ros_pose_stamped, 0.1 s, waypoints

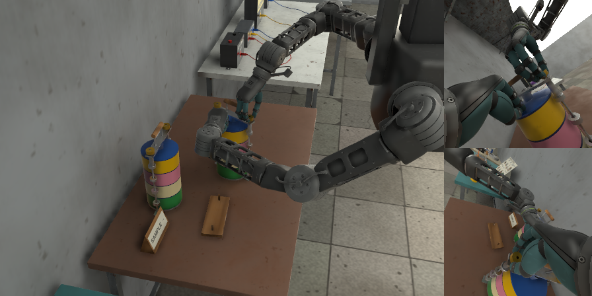R 448 -190 277, 0 0 -100, 73 68 0, 20, tips 16 29 124, 24 64 125, 6 65 125, -10 42 56. L 539 -188 237, -7 -68 -73, 7 73 -68, 0, tips 15 -46 120, 24 -49 125, 6 -51 126, -10 -41 63. Base. Camera 430 1193 1125, 7 -81 -58, -100 -8 -1
right_pose: {position: {x: 0.4483, y: -0.1896, z: 0.2767}, orientation: {x: 0.401, y: 0.916, z: -0.001, w: 0.003}}
right_gripper: {position: 0.0197}
right_thumb: {thumb_x: 0.0156, thumb_y: 0.0293, thumb_z: 0.1241}
right_index: {index_x: 0.0241, index_y: 0.0635, index_z: 0.1252}
right_middle: {middle_x: 0.0065, middle_y: 0.0645, middle_z: 0.1253}
right_ring: {ring_x: -0.0100, ring_y: 0.0423, ring_z: 0.0558}
left_pose: {position: {x: 0.5391, y: -0.1880, z: 0.2366}, orientation: {x: -0.046, y: -0.929, z: 0.367, w: 0.017}}
left_gripper: {position: 0.0000}
left_thumb: {thumb_x: 0.0148, thumb_y: -0.0459, thumb_z: 0.1201}
left_index: {index_x: 0.0242, index_y: -0.0489, index_z: 0.1253}
left_middle: {middle_x: 0.0061, middle_y: -0.0509, middle_z: 0.1258}
left_ring: {ring_x: -0.0102, ring_y: -0.0409, ring_z: 0.0626}
base: {forward: 0.0000, left: 0.0000, turn_left: 0.000}

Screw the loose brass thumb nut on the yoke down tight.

right_pose: {position: {x: 0.4477, y: -0.1903, z: 0.2755}, orientation: {x: 0.384, y: 0.923, z: 0.000, w: 0.003}}
right_gripper: {position: 0.0061}
right_thumb: {thumb_x: 0.0156, thumb_y: 0.0303, thumb_z: 0.1236}
right_index: {index_x: 0.0241, index_y: 0.0630, index_z: 0.1247}
right_middle: {middle_x: 0.0064, middle_y: 0.0640, middle_z: 0.1249}
right_ring: {ring_x: -0.0100, ring_y: 0.0423, ring_z: 0.0569}
left_pose: {position: {x: 0.5355, y: -0.1867, z: 0.2218}, orientation: {x: -0.045, y: -0.933, z: 0.358, w: 0.020}}
left_thumb: {thumb_x: 0.0152, thumb_y: -0.0417, thumb_z: 0.1220}
left_index: {index_x: 0.0230, index_y: -0.0448, index_z: 0.1236}
left_middle: {middle_x: 0.0055, middle_y: -0.0450, middle_z: 0.1237}
left_ring: {ring_x: -0.0102, ring_y: -0.0408, ring_z: 0.0620}
base: {forward: 0.0000, left: -0.0001, turn_left: 0.000}
